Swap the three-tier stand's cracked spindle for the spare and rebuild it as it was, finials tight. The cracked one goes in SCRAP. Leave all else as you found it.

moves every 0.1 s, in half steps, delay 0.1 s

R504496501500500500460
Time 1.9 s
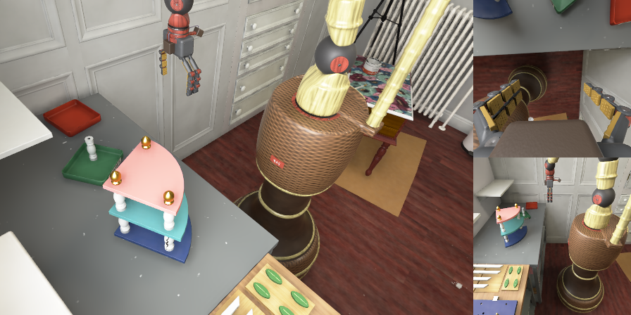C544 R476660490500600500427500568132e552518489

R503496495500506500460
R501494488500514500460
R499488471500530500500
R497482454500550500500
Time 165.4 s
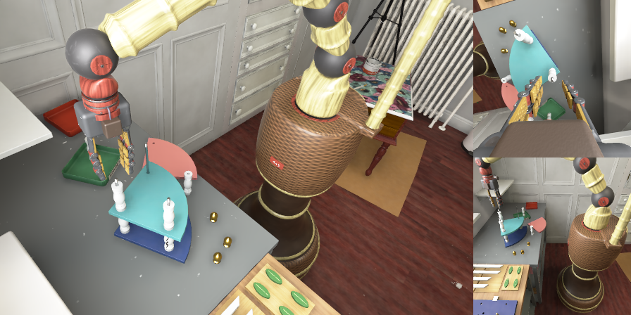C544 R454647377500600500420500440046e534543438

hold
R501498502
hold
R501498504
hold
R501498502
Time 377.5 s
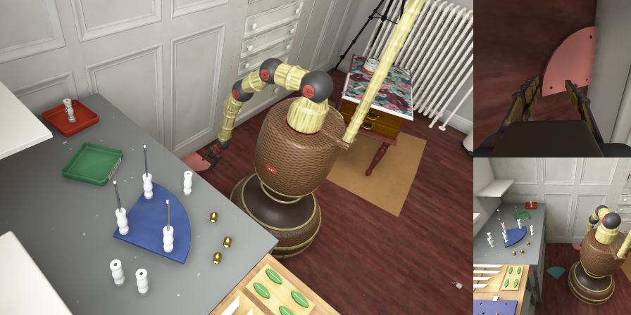C544 R512892622472593525432462563060e545725593

hold
R500498500500502500500
R502500500500506500500
R502502500500512500500
R504504501500516500500
R503506505500520500500
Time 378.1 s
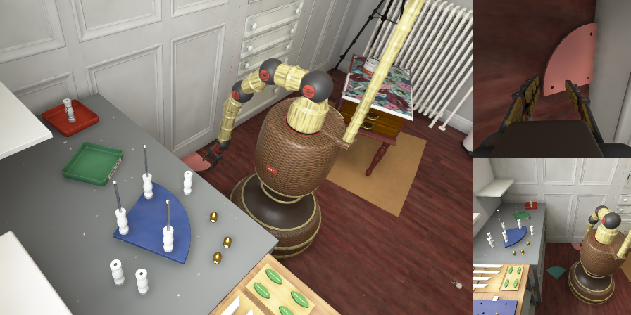C544 R512893623474593527435463566060e544725592

R505508505500524500500
R503508505500528500500
R505510503500530500500
R503508505500530502500
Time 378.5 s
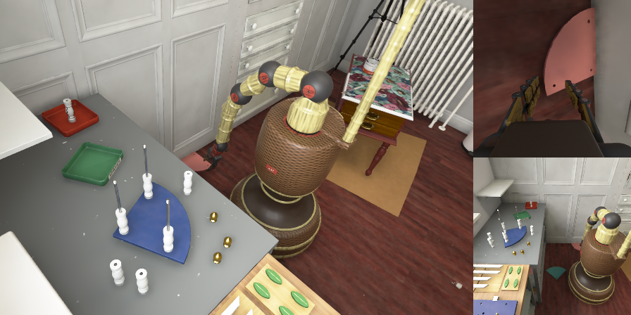C544 R513895624479593531448463577060e543728590

R505510503500528502500
R503506505500522500500
R505506503500518500500
R501502502500514500500
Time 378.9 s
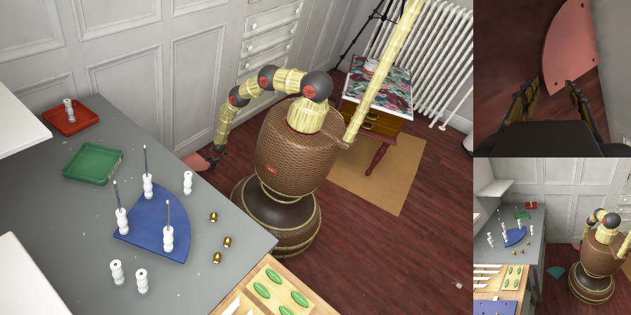C544 R514898625485593534462463585060e541730588

R504500501500510500500
hold
R502498500
hold
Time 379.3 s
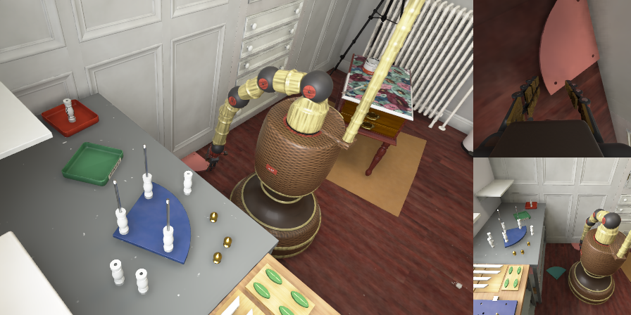C544 R515898625487593535467463587060e541731588

hold
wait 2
R500498500
R500502502
R500504502
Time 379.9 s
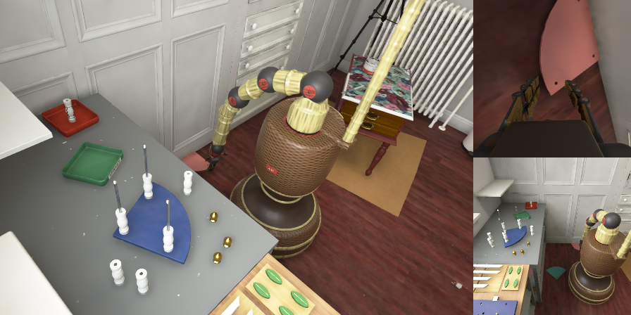C544 R515899625487593535467463587060e541732587

R497506503
R495506503
R497508503
R497508503
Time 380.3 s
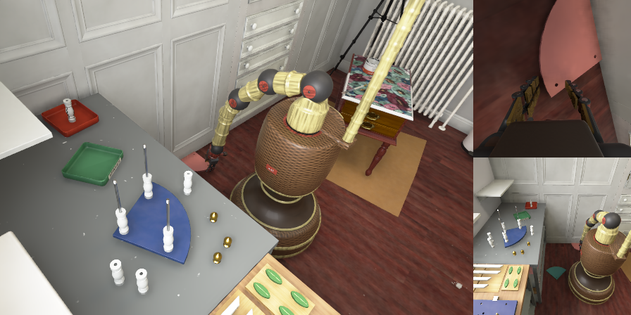C544 R514901626487593535467463587060e541734587

R494506507
R495502505
R492498508e507510496
R495500505e508512494
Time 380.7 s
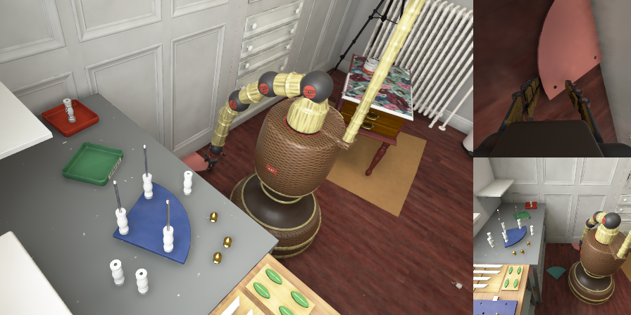C544 R513902627487593535467463587060e542736587

R495498505e507510496
Re502508499
hold
R497498503
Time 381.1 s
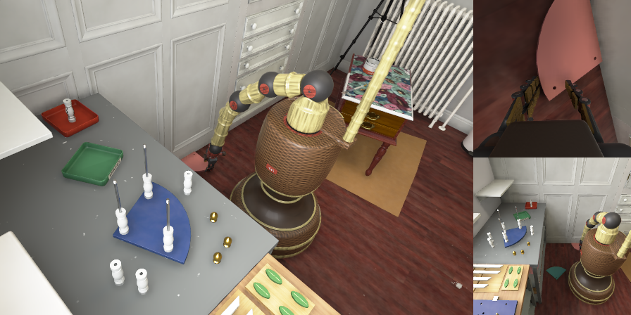C544 R513902627488593534467463587060e543737586

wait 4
R495498503
R495498505
hold
hold
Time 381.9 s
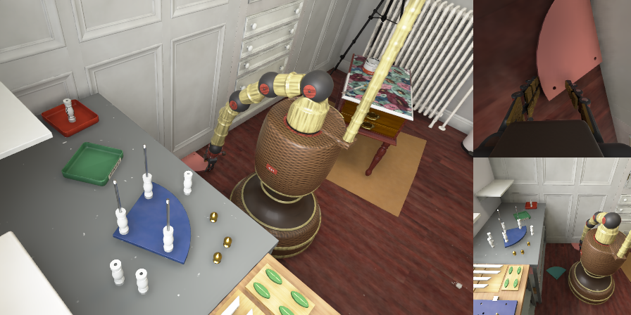C544 R513902627488593534466464587061e542736586

R492498506
hold
hold
hold
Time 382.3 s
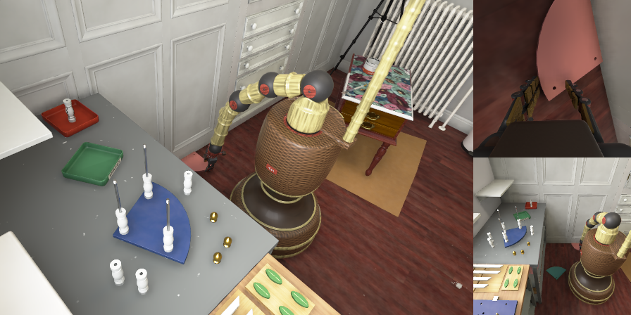C544 R512902627488593534466464587061e542736587

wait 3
R495496505
R493492504
R493490504506502501500
R493484504506500499500
R495480505506500499500
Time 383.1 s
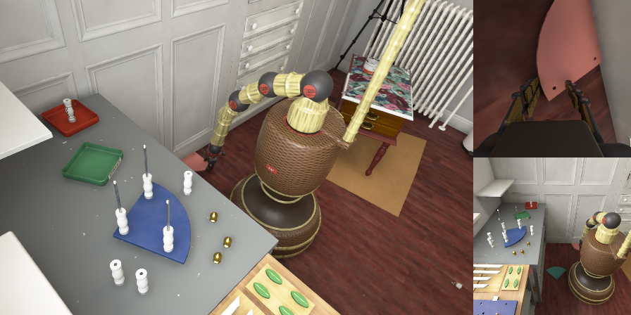C544 R512902627488593535466463587061e542736586

R495480505
R495480505504502499500
R495482505504502499500
R495484505
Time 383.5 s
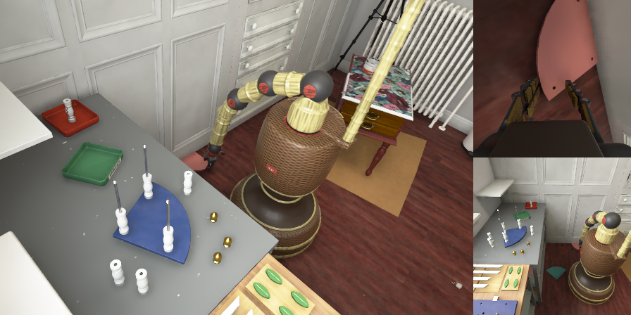C544 R512900627489592537465462586061e540734586

R495488505504500501500
R495488505
hold
hold
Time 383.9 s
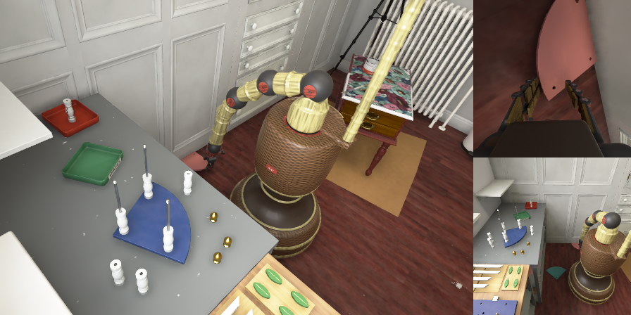C544 R512898627490592538465461585061e538732586

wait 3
R495492505
R495490505504502501500
R493484504504500499500
R493480504504500499500
R493476504505500497500
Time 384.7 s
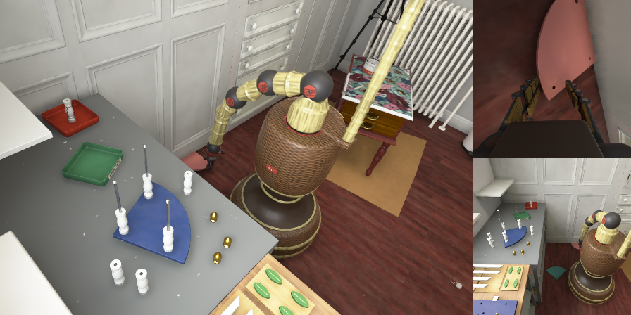C544 R512897627491592539464461585061e537731586

R493474504507500498500
R493470504507500498500
R490470506507500498500
R490470506507500496500
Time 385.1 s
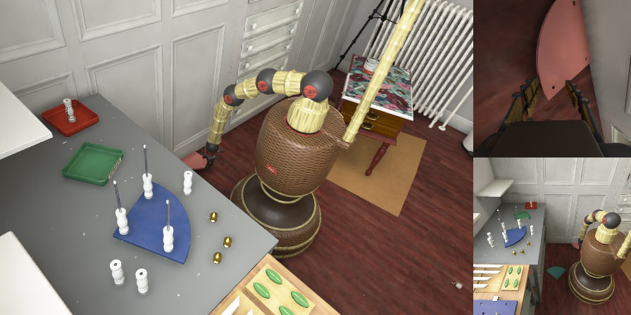C544 R511893627493591541463459583061e534728586

R490472506507500496500
R490476506505498497500
R492480506504498499500
R492484506504500499500
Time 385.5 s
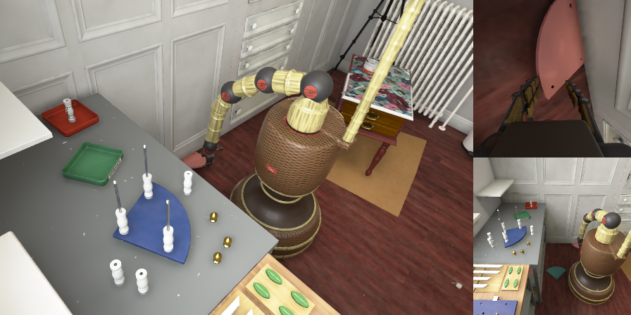C544 R510889628496590544460458582061e531724585

R493486504
hold
hold
R497494505
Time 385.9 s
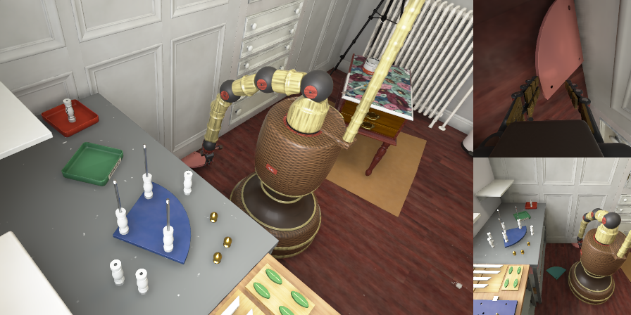C544 R510887628497589545459458581061e529722585

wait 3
R495490505504500501500
R495486505
R492484506502500499500
R492482506503498497500
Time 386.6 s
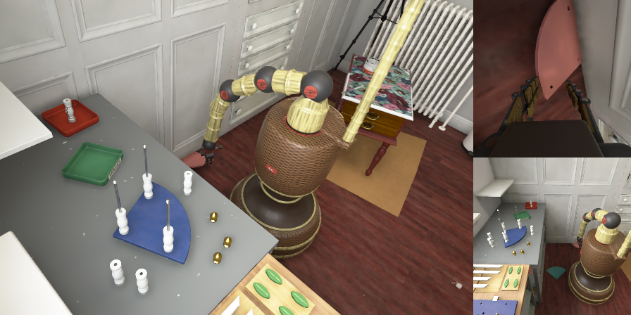C544 R510886628497589546459457581061e529722585

R490478508505498497500
R490476508505498497500
R487474509505498497500
R487474509503498495500
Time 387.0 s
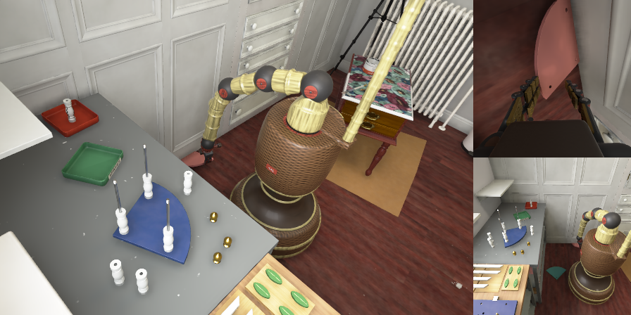C544 R508883629499588547456458579061e527719585

R487474509505498495500
R493478504503498495500
R493478504503496497500
R492480506501496496500
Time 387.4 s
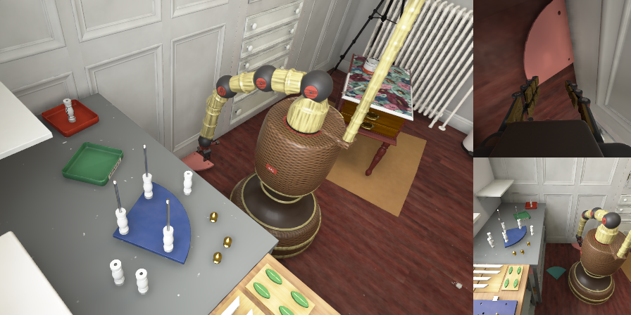C544 R506879630502587549453458578060e525716584

R495486503501498496500
R495488503
hold
R500492502
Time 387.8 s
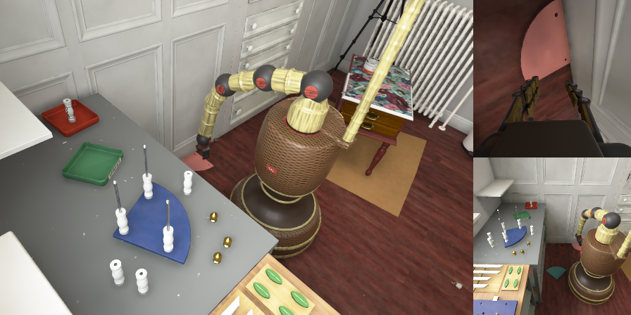C544 R505877631503587549451458577060e523714584

hold
hold
hold
hold
R504502499
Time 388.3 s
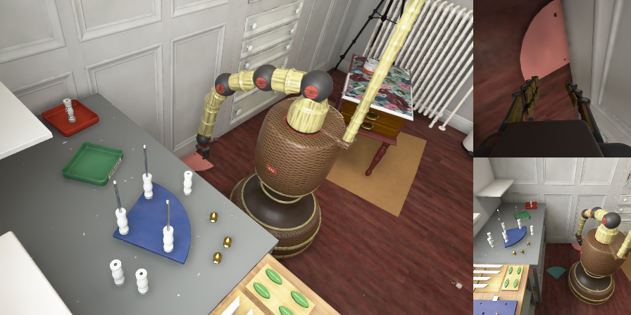C544 R505876631503587549451458577060e523714585

R506506499500500502500
R513516497497502505500
R517522496494502509500
R525534492491504510500
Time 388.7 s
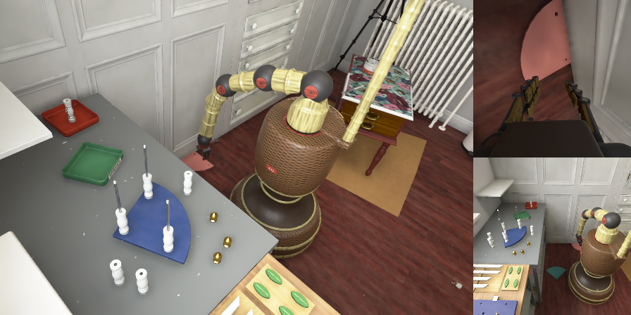C544 R506879631502587548453458578060e524715585

R527540492491504512500e526530521
R529544492490506514500e530536520
R533546491488506514500
R530540495488506514500
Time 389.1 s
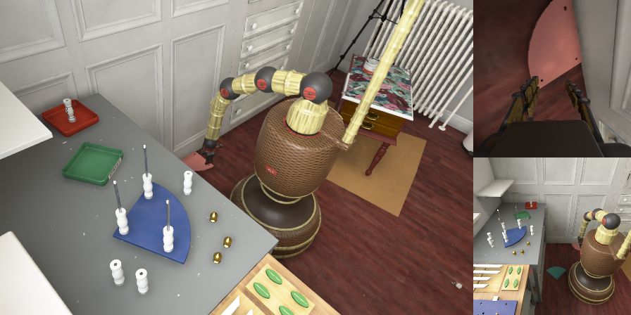C544 R510887630497590543458459581060e529721588

R528542494488504514500
R527538492491504512500
R520528494494504509500
R513518497496502507500
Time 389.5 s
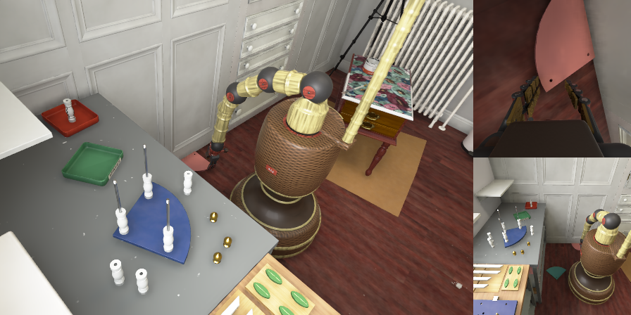C544 R516896628489592537465462586060e538728591

R511512496
hold
hold
hold
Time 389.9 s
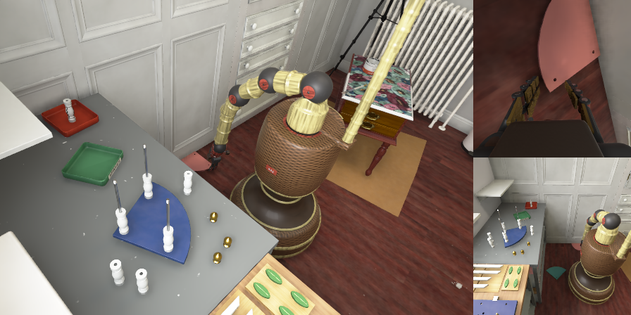C544 R518899628487593535467462586060e541731591

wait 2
R500498500
R498500500498500501500
R498502501
R498504501
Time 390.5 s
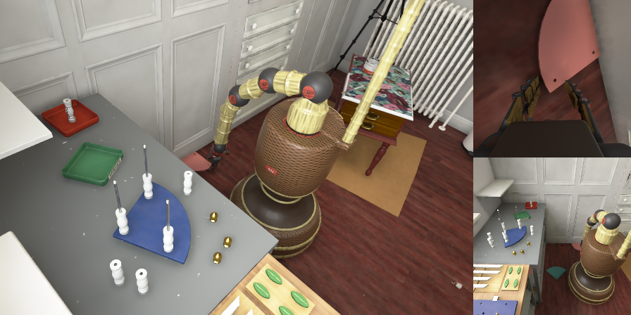C544 R517899628487593535467463587060e541731591

R496508501
R494510501
R491508502
R490504506
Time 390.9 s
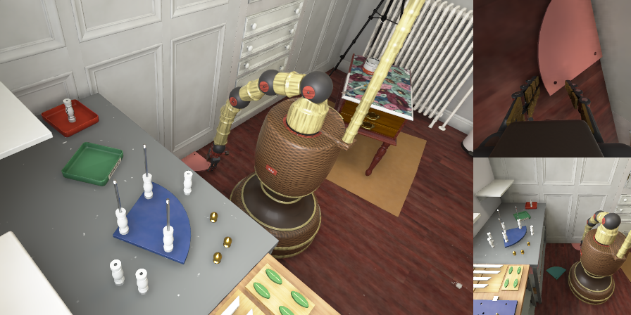C544 R516901628487593534467463587060e542734590

R490502508
R489498510
R492496508
R491496510
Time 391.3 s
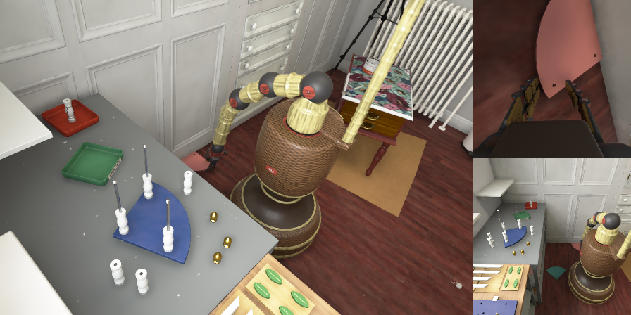C544 R515902629487593534466464587061e542736590

R491496510
R489496510
R489496510503502503500
hold
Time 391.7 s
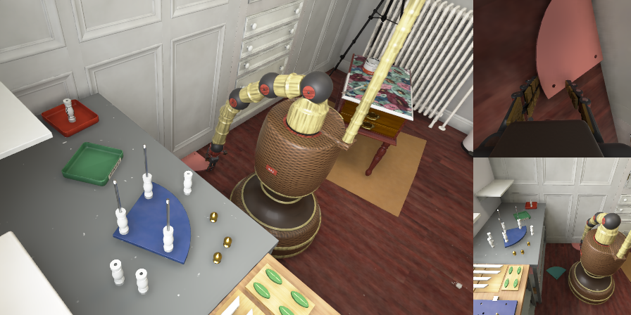C544 R515902629488594533466465587061e542736590

hold
R491492510
R491488510505502505500
R494482509506502508500
R494474509506502510500
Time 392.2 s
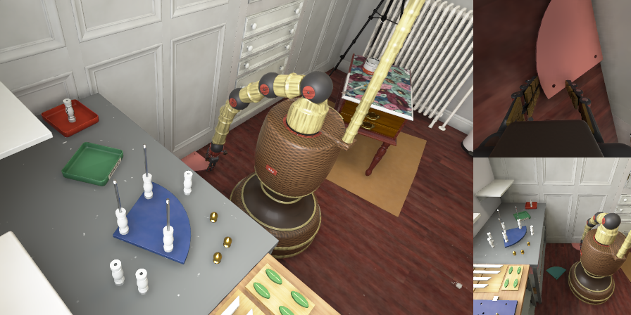C544 R515902629488593533466464587061e542735590

R497470512505504515500
R501468513502504525500
R503468513502506533500
R503466513500508535500
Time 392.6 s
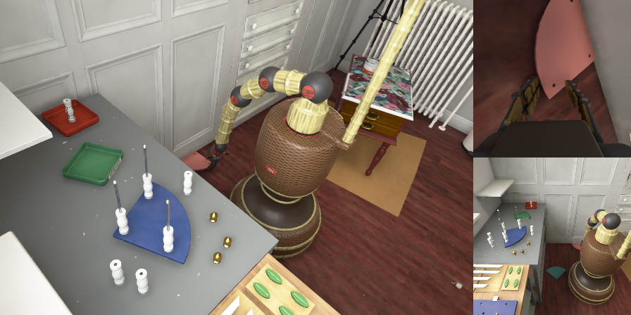C544 R515898629479591535471460587061e545732591

R499468512498506533500
R497470514497502530500
R492474517496490524500
R489476520495478519500
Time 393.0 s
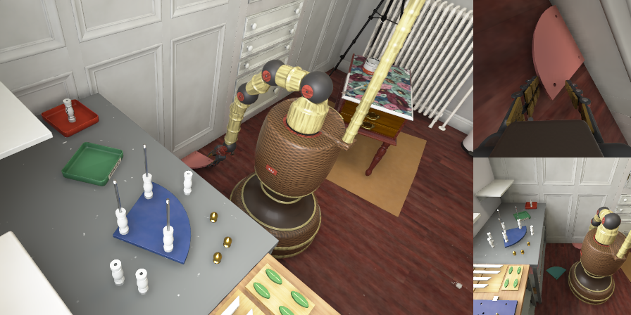C544 R516893630461586534482457589061e553730596

R487478520496470516500
R487480520495468513500
R487482520495470513500
R487484520495472511500
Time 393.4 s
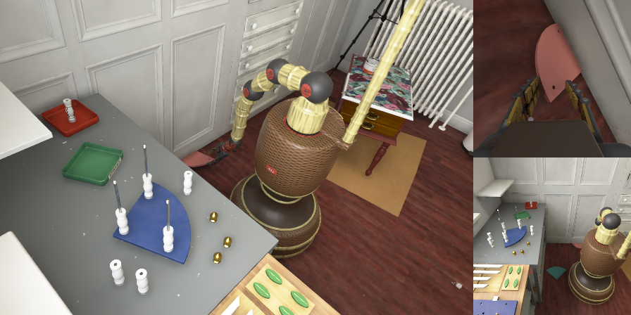C544 R515890631448583521470460586061e560729604

R488486518497476512500
R488488516498480510500
R490490514500488508500
R490492514501492506500
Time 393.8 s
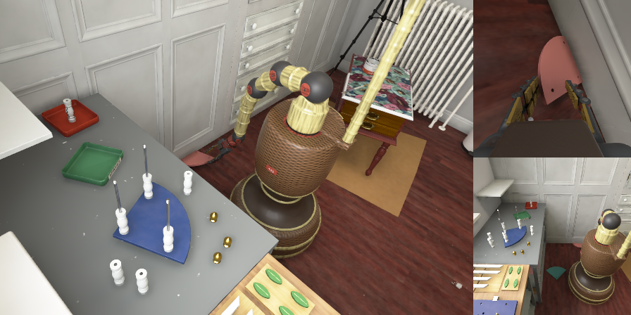C544 R514888632441580507458462583061e565730610

Re516514475
Re513512472
hold
hold
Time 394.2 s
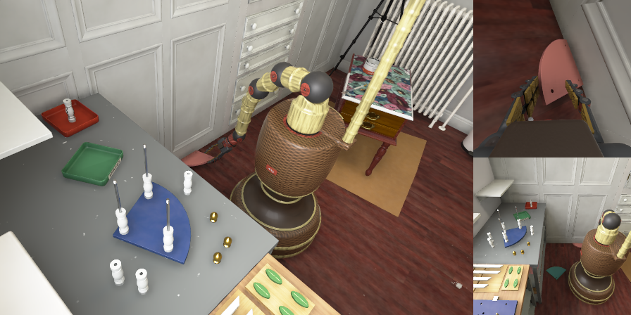C544 R513888632439579502454463581061e567731610

hold
R491492510506500501500
R491490510510500500500
R490488508515498499500
R488488505517498498500
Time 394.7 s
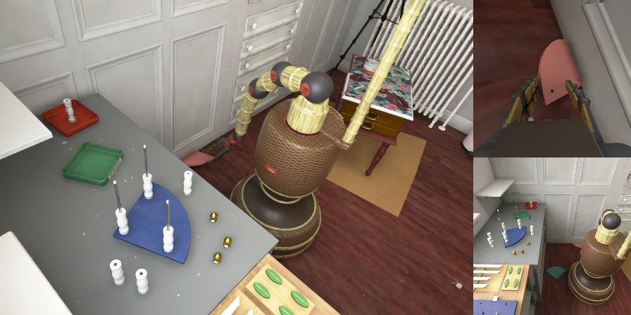C544 R513888632439579503454462580061e567730610

R487486503521496497500
R488484499526494496500
R486482497528494496500
R486482497528494496500
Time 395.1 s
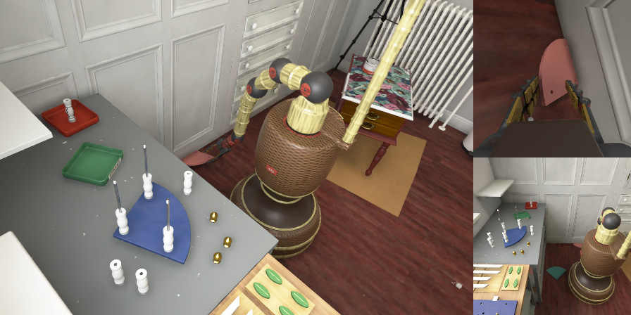C544 R513886631442580511450454573061e563727607

R489482495528494494500
R492482492528492494500
R490480491528492494500
R487478495528494494500
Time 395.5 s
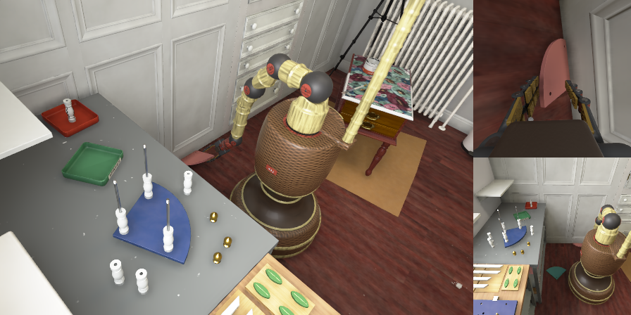C544 R511883631444579524445443561060e559725601

R485476501524498495500
R485478505517502498500
R486482507510504500500
R488486505506506501500
